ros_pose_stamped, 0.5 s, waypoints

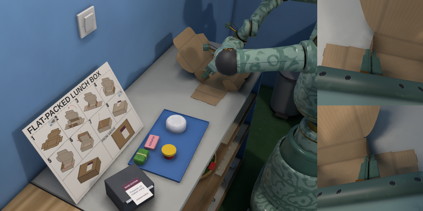R 528 -94 51, 53 0 -85, -1 -100 -1, 1. L 534 104 51, 52 -1 -86, -2 -100 0, 1. Base. Camera 60 1347 971, 38 -66 -64, -87 -50 0
right_pose: {position: {x: 0.5275, y: -0.0937, z: 0.0508}, orientation: {x: -0.962, y: 0.008, z: -0.274, w: 0.002}}
right_gripper: {position: 0.0010}
left_pose: {position: {x: 0.5338, y: 0.1036, z: 0.0514}, orientation: {x: 0.964, y: -0.010, z: 0.267, w: 0.002}}
left_gripper: {position: 0.0010}
base: {forward: 0.0000, left: 0.0000, turn_left: 0.000}

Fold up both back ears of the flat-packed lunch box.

right_pose: {position: {x: 0.5281, y: -0.0952, z: 0.0497}, orientation: {x: -0.964, y: 0.010, z: -0.266, w: -0.002}}
right_gripper: {position: 0.0160}
left_pose: {position: {x: 0.5343, y: 0.1042, z: 0.0510}, orientation: {x: 0.964, y: -0.010, z: 0.267, w: -0.001}}
left_gripper: {position: 0.0000}
base: {forward: 0.0000, left: 0.0001, turn_left: 0.000}
